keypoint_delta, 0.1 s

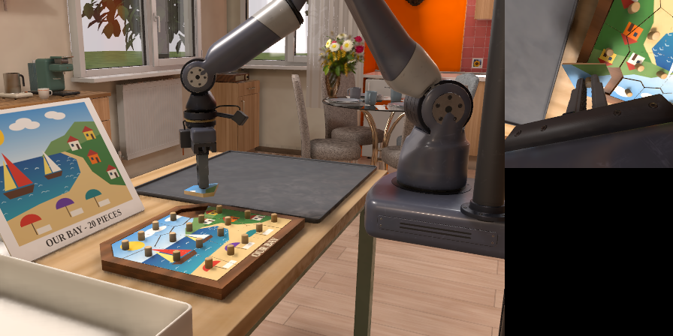R -106 296 1064, 1 100 1, 23 0 -97, 11. Base. Camera 376, 0 24 97, 100 0 0

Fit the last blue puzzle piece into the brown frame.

R480515470501500488496500509 B500500500
